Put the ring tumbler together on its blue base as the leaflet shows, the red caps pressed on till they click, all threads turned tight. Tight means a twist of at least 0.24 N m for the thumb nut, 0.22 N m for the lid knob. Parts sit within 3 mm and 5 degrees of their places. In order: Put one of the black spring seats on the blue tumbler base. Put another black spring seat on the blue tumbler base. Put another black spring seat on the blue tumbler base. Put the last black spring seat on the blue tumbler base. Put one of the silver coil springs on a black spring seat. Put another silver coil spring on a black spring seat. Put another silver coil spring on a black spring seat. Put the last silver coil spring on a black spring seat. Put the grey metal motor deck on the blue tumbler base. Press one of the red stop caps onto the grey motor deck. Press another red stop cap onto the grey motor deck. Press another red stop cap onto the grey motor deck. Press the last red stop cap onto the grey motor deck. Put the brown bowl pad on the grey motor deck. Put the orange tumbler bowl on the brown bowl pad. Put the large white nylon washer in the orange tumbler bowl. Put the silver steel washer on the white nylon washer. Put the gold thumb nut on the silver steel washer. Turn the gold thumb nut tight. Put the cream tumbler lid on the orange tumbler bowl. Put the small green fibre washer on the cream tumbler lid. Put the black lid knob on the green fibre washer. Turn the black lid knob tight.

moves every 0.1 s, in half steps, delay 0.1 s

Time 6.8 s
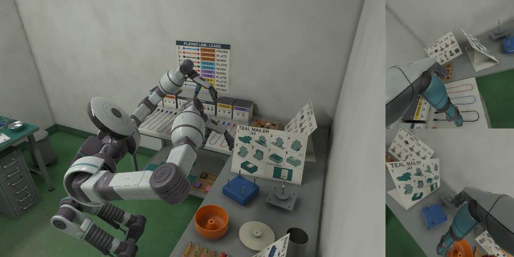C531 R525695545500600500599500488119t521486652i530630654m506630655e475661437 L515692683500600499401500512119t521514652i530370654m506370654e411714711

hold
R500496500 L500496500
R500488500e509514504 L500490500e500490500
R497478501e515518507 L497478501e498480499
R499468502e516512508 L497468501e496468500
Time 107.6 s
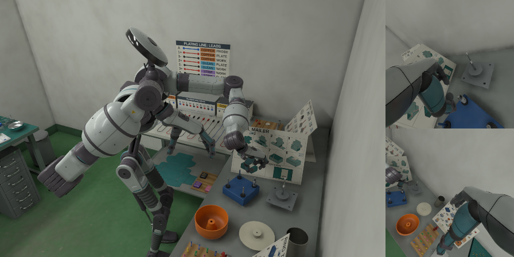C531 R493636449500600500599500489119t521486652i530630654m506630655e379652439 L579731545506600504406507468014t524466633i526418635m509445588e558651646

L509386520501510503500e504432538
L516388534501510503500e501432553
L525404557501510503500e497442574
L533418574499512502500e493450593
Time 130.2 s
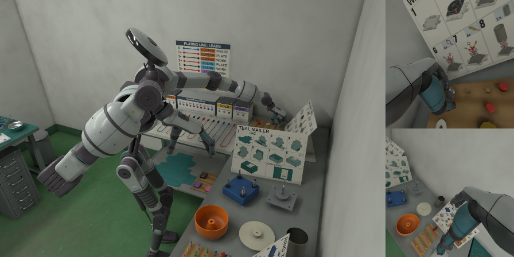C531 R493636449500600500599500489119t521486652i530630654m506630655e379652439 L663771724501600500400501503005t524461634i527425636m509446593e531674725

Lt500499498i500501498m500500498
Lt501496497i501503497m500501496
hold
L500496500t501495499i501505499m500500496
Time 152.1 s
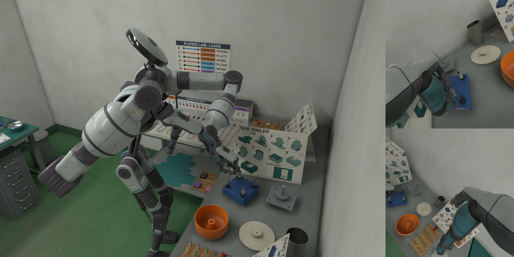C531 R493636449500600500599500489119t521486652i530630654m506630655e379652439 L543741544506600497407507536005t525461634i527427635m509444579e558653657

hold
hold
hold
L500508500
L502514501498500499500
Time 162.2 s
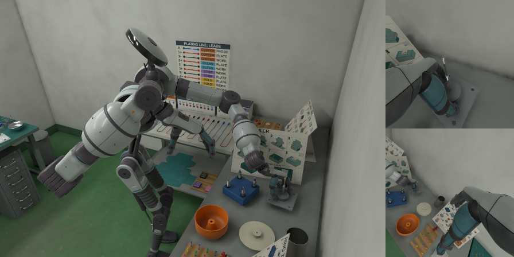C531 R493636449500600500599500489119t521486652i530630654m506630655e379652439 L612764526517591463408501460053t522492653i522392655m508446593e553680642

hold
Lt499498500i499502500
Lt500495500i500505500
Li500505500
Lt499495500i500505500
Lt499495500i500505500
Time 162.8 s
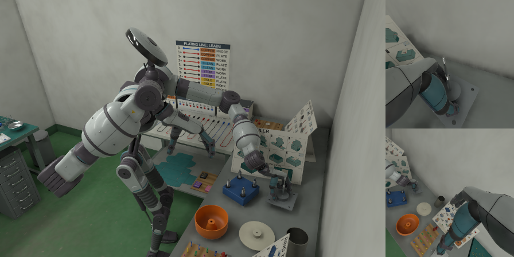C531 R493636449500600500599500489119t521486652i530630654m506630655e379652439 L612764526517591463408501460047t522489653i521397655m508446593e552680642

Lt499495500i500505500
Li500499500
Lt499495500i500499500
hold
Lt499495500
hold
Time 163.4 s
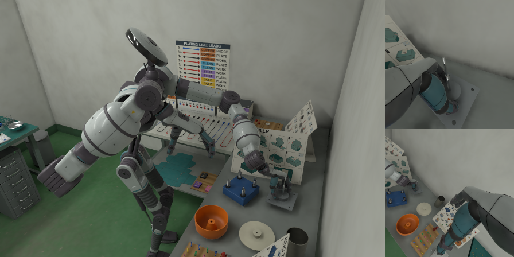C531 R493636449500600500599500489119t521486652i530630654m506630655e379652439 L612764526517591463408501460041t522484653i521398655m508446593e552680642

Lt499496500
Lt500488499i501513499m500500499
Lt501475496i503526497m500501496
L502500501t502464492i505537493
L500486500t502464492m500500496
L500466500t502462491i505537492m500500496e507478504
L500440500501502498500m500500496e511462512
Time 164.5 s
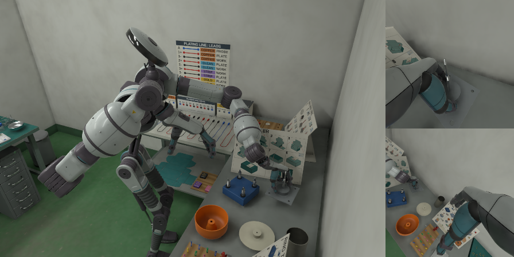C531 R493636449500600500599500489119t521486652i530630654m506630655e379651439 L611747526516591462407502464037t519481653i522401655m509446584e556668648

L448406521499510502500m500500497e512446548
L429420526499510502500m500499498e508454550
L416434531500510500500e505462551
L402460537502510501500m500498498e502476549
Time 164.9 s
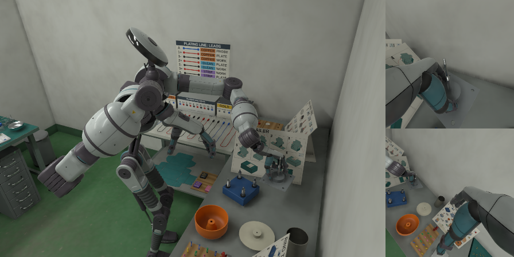C531 R493636449500600500599500489119t521486652i530630654m506630655e379652439 L600730530514591461405502470038t521481653i522401655m509446580e557659658

L399478539502510501500e499488547
L397488538499512502500e496494543
L397498538499512502500e496500540
L400510538501510503500e496508533
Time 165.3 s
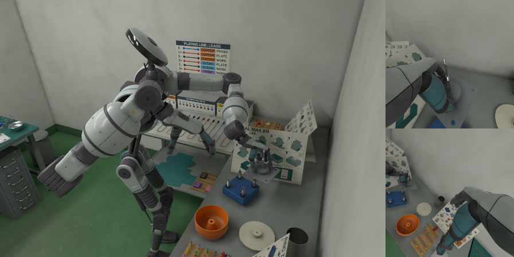C531 R493636449500600500599500489119t521486652i530630654m506630655e379652439 L579727538511591460403502477039t521481653i522401655m508444578e557658667

L406516535502510501500e495512526
L428534527502508501500e495522518
L450548518501508503500e494530510
L476548508501506503500e494528506
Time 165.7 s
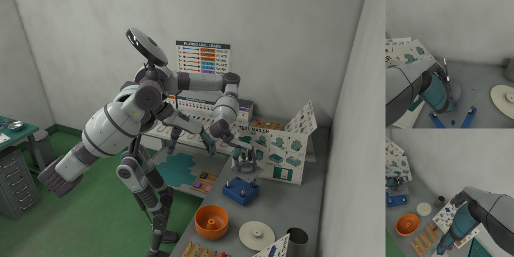C531 R493636449500600500599500489119t521486652i530630654m506630655e379652439 L562733544509591460401502483039t521481653i522401655m508444578e556663671

L488538504e496520502
L496520502500502500500e497510501
Le499502502
L499494502
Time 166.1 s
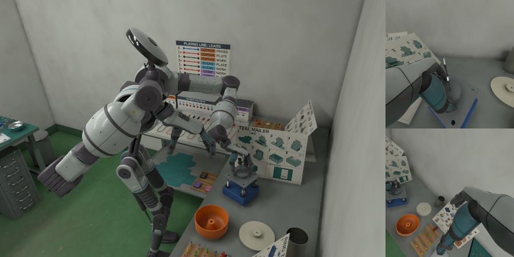C531 R493636449500600500599500489119t521486652i530630654m506630655e379652439 L560740545507591460401501486039t521481653i522401655m508444578e555666671

hold
hold
hold
L499500502496498502500
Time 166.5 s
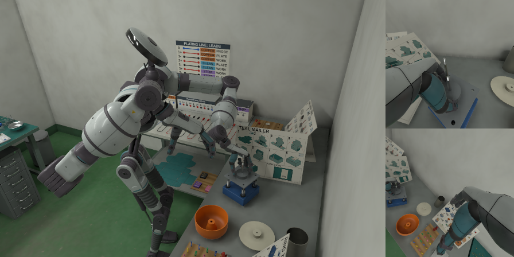C531 R493636449500600500599500489119t521486652i530630654m506630655e379652439 L560740545507591460401501486039t521481653i522401655m508444578e555666672

L498508503494496506500
L498510503e498512503
L499506502t507462491e498504499
L500506500e499504497
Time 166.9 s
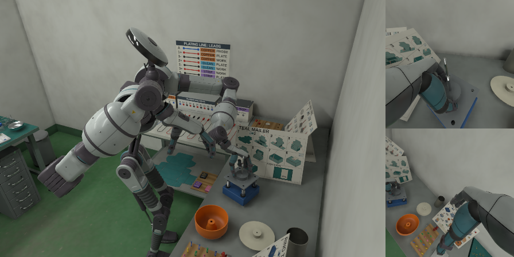C531 R493636449500600500599500489119t521486652i530630654m506630655e379652439 L560743545505591458401498484039t521481653i522401655m508444578e555669672

L499508502e498504499
L499510502e498508499
L499508502e498506499
L499508502e498506496
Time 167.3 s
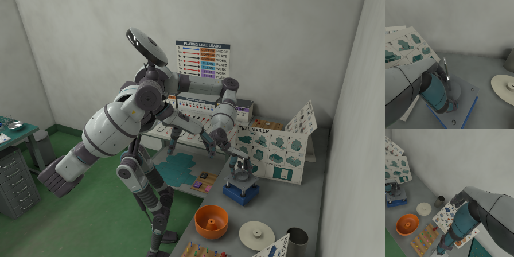C531 R493636449500600500599500489119t521486652i530630654m506630655e379652439 L560746545505591458401498484039t522481653i522401655m508444578e554670672

L499508502e499506497
L499502502e498504499
Le498502499
hold
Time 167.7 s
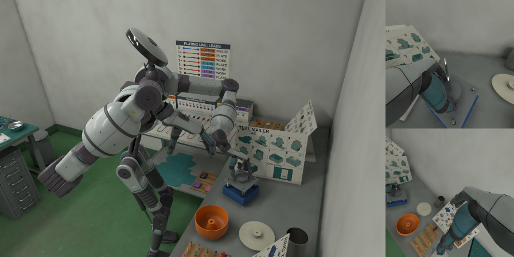C531 R493636449500600500599500489119t521486652i530630654m506630655e379652439 L560747545506591458401499484039t522481653i522401655m508444578e554671672

hold
L500502500t504471494i503528495
L500500500t501490499i500510499
L500498500t500501500i500499500
L500494500
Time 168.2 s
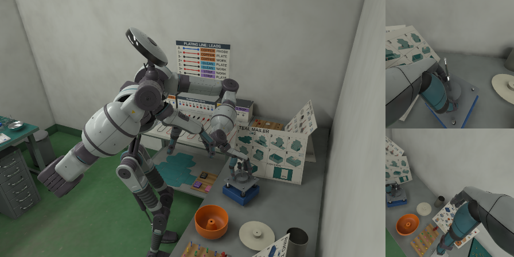C531 R493636449500600500599500489119t521486652i530630654m506630655e379652439 L560747545506591458401499484040t522483654i521399655m508444578e554671672

L500478500t500501500e503482502
L500460500i501500500e506470502
L500434500t500502500i500498500e507458504
L499418502t500504500i500497500m500501504e507452507
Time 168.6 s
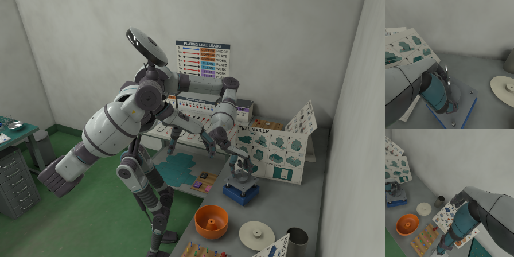C531 R493636449500600500599500489119t521486652i530630654m506630655e379652439 L560740545505590458401498484042t522484654i522398655m508444578e555666673

L502396504503504499500i500498500m500502508e508432510
L503398507506506499500t500502500i500501500m500502509e507426512
L504428505504506500500m500501509
Lm500500507
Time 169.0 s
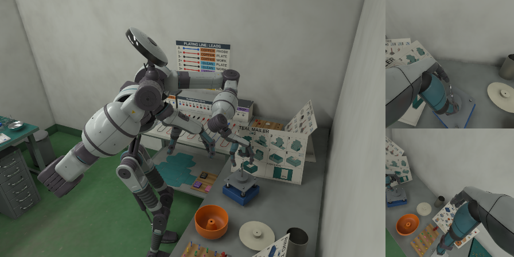C531 R493636449500600500599500489119t521486652i530630654m506630655e379651439 L561721546505591459401499487045t522487654i522397655m508446588e556654675

Lt499499500
hold
L500498500
hold
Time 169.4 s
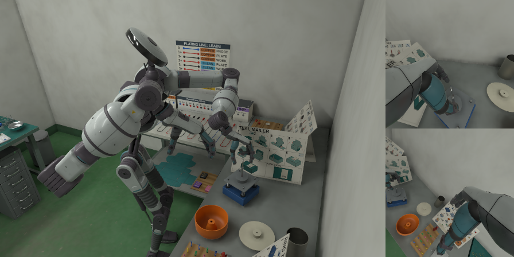C531 R493636449500600500599500489119t521486652i530630654m506630655e379652439 L561721546504591460401499487044t521486654i522398655m508446592e556654675

hold
hold
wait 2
Lt500503500i499496500
Lt500511501i499487501
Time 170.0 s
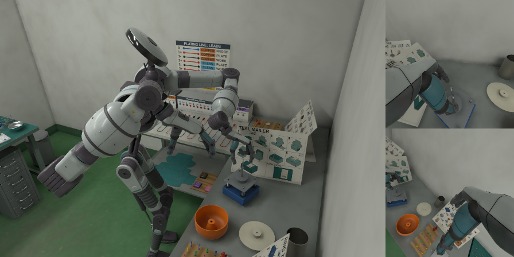C531 R493636449500600500599500489119t521486652i530630654m506630655e379652439 L560721546504591460401499487045t521487654i522397655m508446592e556654675

Lt500521500i500480500
Lt501522499i501481499
Lt501517497i501486497
Lt500508498
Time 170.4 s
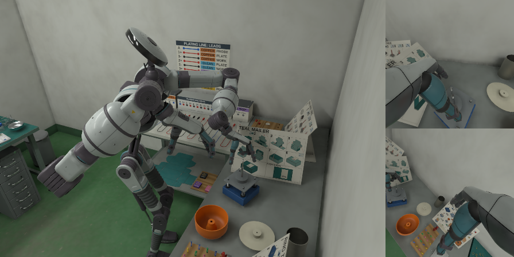C531 R493636449500600500599500489119t521486652i530630654m506630655e379652439 L560721546504591460401499487080t522511653i522374654m508446592e556653675

L500498500
hold
hold
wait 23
L501480503501500498500t500498500i499509502
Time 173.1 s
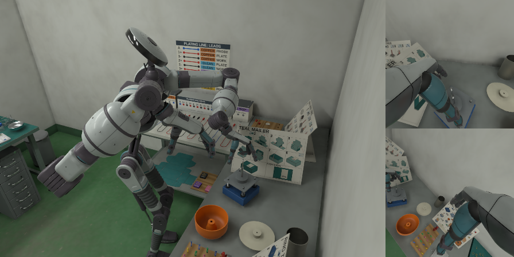C531 R493636449500600500599500489119t521486652i530630654m506630655e379652439 L560720546504591460401499487085t521513652i522371653m508446592e556653675

L503458507503502499500t500495501i500513502
L511438519506506499500t500492501i500514501e498450525
L522434536506508499500t500491501i500512500e492444545
L538446563506508499500t500490500i500510500e482450576
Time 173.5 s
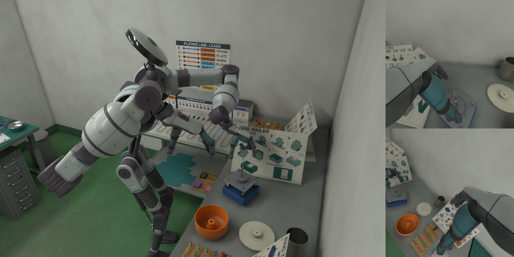C531 R493636449500600500599500489119t521486652i530630654m506630655e379652439 L563710549504593462400500490069t521505653i521387654m508446592e556645680

L550466585506508499500t500489500i500511498e472466599
L558484599507510500500t500489500i501511492e465476610
L558494602507510500500t500489500i502511487e460486610
L559496600507510500500t500490496i502509483e456488605
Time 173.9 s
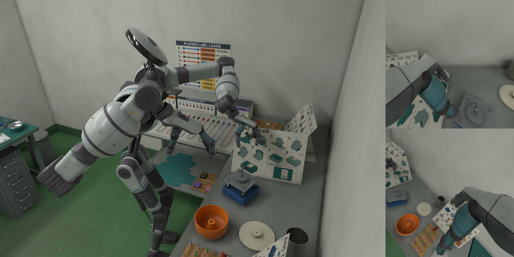C531 R493636450500600500599500489119t521486652i530630654m506630655e379652439 L573705568502594466400501497048t521492653i523402647m508446592e549640701

L559498597506510499500t501489489i502509488e453488596
L558500599506510499500t502489484i502509494e450490589
L559498600507510497500t502491484i501510499e448490585
L560498603508510498500t501492490i500505500e448492578
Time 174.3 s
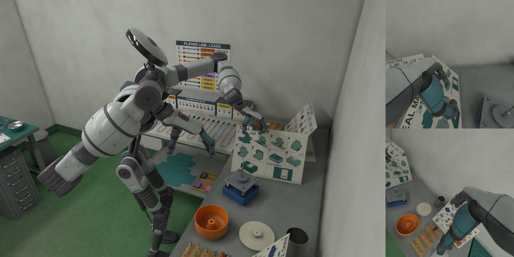C531 R493636449500600500599500489119t521486652i530630654m506630655e379652439 L585705589501596471400502504027t524478638i525414635m508446592e539638720

L561498601507508500500t500491495i500504500e449494572
L559498600507508500500t500491498e451494566
L559500597506510499500t500493499e451496561
L559498600507510497500t501500499i501505498m500500499e453496551
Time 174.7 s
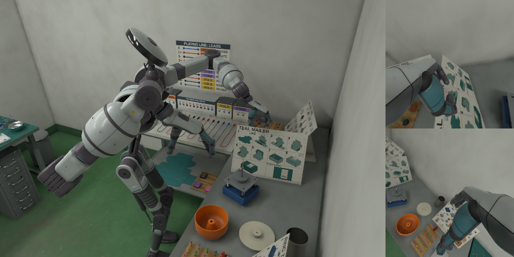C531 R493636449500600500599500489119t521486652i530630654m506630655e379652439 L597705609500597475401502511016t524468633i526418635m508446592e529636733

L559498600508510498500t500502500i500501500m500500501e455496547
L559496600507508497500t500499500i500499500e460496541
L558502599507508500500t500498500i500501500m500499500e466500535
L559500600507508500500t501493498i501506498m500500497e469502530
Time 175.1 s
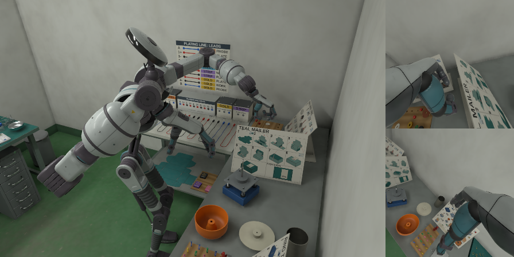C531 R493636450500600500599500489119t521486652i530630654m506630655e379652439 L609705630499598481402503518015t524467633i526419635m508446593e520636742

L560494598507510497500t500499500i500499500m500499500e468496527
L559498600507510497500m500500501
L559498600507510497500
L558502599507510500500
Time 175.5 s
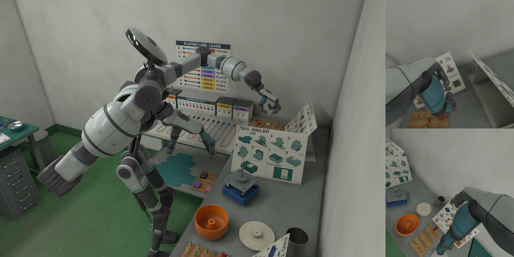C531 R493636449500600500599500489119t521486652i530630654m506630655e379651439 L621704651499599485403503525014t524466633i526418635m509445593e515636746

L558500599507508500500e489502510
L559504600508508498500e494500506
L558510599507510497500e499506502
L557524596507510497500e503518499
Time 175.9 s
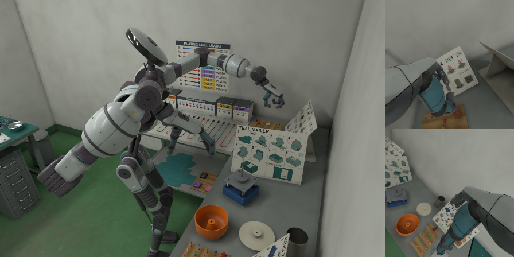C531 R493636449500600500599500489119t521486652i530630654m506630655e379652439 L633705672499600490405502532014t524466633i526418635m509446593e514637748

L556538591507510497500e509520494
L548566581508508498500
L542578568508508498500
L531596551508510498500
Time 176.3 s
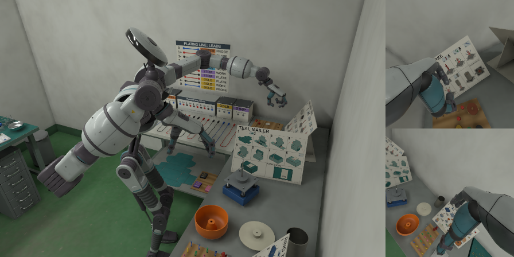C531 R493636450500600500599500489119t521486652i530630654m506630655e379652439 L643716689499600495408501538014t524466633i526418635m509446593e516643746

L521606535507510497500e521542482
L511612519507508497500e519540481
L505614510507506497500e516544482
L502616501e517548480
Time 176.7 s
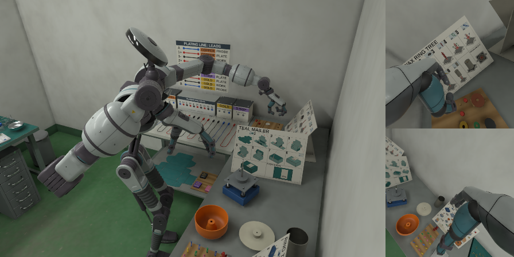C531 R493636450500600500599500489119t521486652i530630654m506630655e379652439 L647739694500600500410500544014t524466633i526418635m509446593e521652742

L500612500e515550481
L500600500e513546480
L500586500e510540480
L500566500e508532484
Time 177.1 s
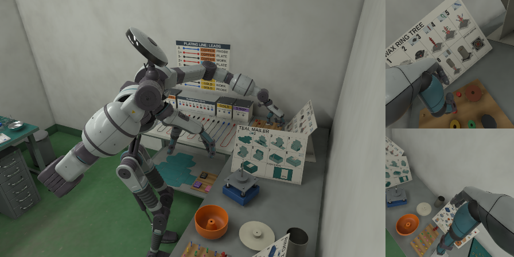C531 R493636449500600500599500489119t521486652i530630654m506630655e379651439 L647759694500600500410500544014t524466633i526418635m509446593e524661737

L498550499e508526488
L500526500
hold
hold
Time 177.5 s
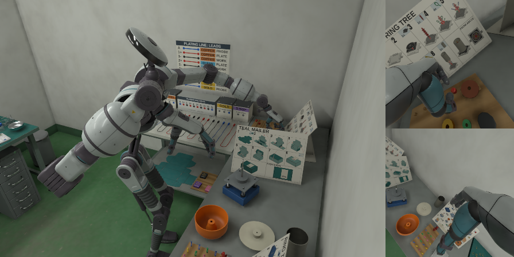C531 R493636449500600500599500489119t521486652i530630654m506630655e379652439 L647766694501600500410500544014t524466633i526418635m509446593e525665736

hold
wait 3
L500502500
hold
hold
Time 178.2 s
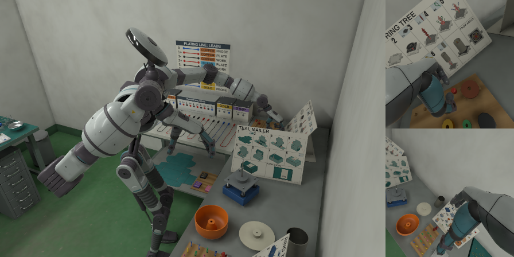C531 R493636449500600500599500489119t521486652i530630654m506630655e379652439 L647766694501600500410501544014t524466633i526418635m509446593e525665736

hold
L508510495
L513522494
L513532494
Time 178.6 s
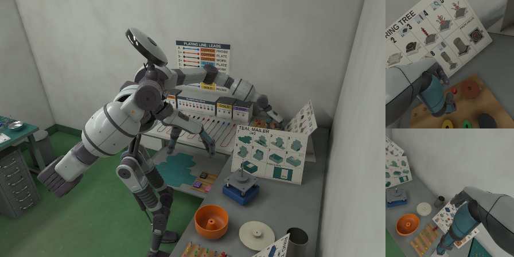C531 R493636450500600500599500489119t521486652i530630654m506630655e379652439 L648768694501600500410500544014t524466633i526418635m509446593e526667734

L509534497
L504536500
L501534498500502500500
L499526502
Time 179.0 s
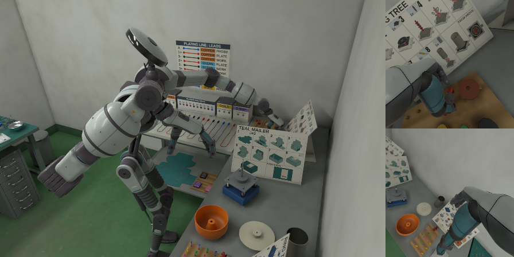C531 R493636449500600500599500489119t521486652i530630654m506630655e379652439 L649775693500600500410500545014t524466633i526418635m509446593e527672730

L500518500500500500500
hold
hold
hold
Lt500497500i500502501
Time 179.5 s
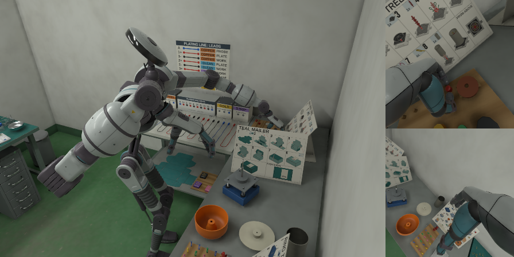C531 R493636449500600500599500489119t521486652i530630654m506630655e379652439 L649777693500600500410500545014t524466633i526418634m509446593e527673730

Lt500495500i500504501
hold
Li500504500
Li501504500
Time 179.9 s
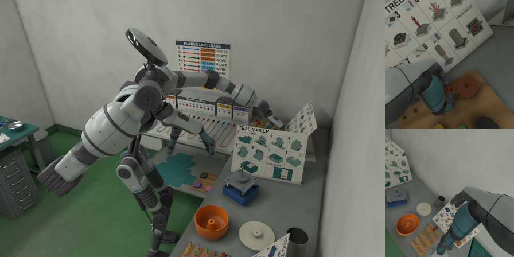C531 R493636449500600500599500489119t521486652i530630654m506630655e379652439 L649777693500600500410500545007t524462633i526422635m509446593e528673730

Lt500499500i501504500
Lt500498500i500504501
Lt500502500i499499501
Lt500498499i500502499m500500499
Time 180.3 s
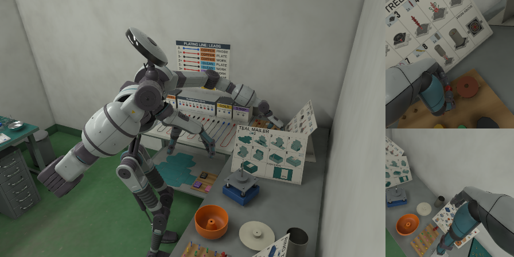C531 R493636449500600500599500489119t521486652i530630654m506630655e379652439 L649777693500600500410500545005t524461633i527425635m509446593e528673730

Lt501494497i501505497m500501496
Lt501491496i501508496
Lm500500496
L500498500t501491497i501508497m500500496
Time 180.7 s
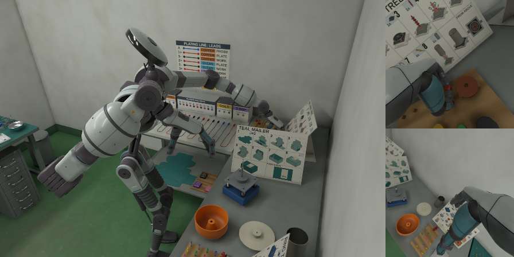C531 R493636449500600500599500489119t521486652i530630654m506630655e379652439 L649778693500600500410500545003t524459632i527426634m509446589e528673730

L500492500t501492498m500500496
L500486500m500500496
L500482500t501492497m500500496e501482506
L500476500
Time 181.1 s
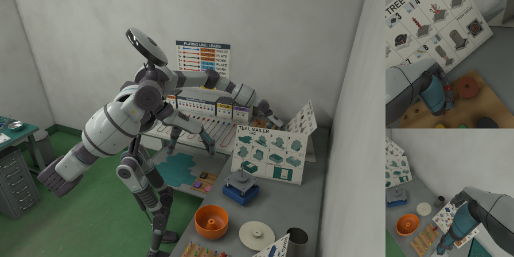C531 R493636449500600500599500489119t521486652i530630654m506630655e379652439 L649775693500600500410500545002t524459632i527426634m509446584e527672731

L500464500m500500496
L500448500
L499434502
L500416500m500498498e490452522
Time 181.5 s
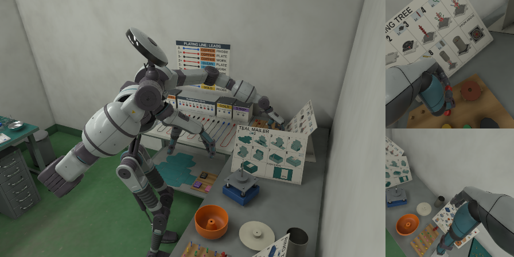C531 R493636449500600500599500489119t521486652i530630654m506630655e379652439 L649766693501600500410500545002t524459632i527426634m509446580e526666734

L500402500e488444523
L499390497e488444523
L498386496500502500500e485448524
L494388491499504502500e484452521
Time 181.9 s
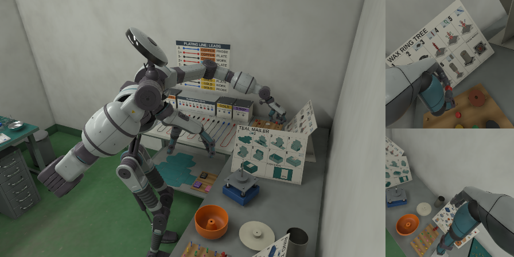C531 R493636449500600500599500489119t521486652i530630654m506630655e379652439 L649744693501600500411501545003t524459632i527426634m509444579e523655739

L490388482499506502500e486452517
L486392467499506502500e486454515
L478402450500506500500e488458511
L471414434500506500500e486460510
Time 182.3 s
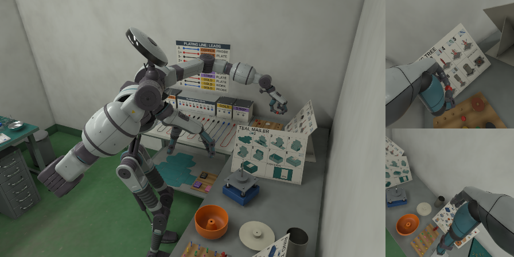C531 R493636450500600500599500489119t521486652i530630654m506630655e379652439 L646723687501600500412501548003t524459632i527426634m509444578e520645742

L464428420500506500500e495464504
L457450408499506502500e500472500
L456462403499506502500e502478497
L453474399497506501500e508482491
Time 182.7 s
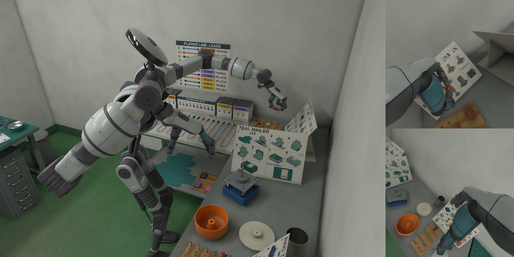C531 R493636449500600500599500489119t521486652i530630654m506630655e379652439 L638711669501600500414501552003t524459632i527426634m509444578e519639743

L453484396498506499500e510484488
L450490397500506500500e515486484
L450492397499506502500e520490480
L452492398499506502500e522490476
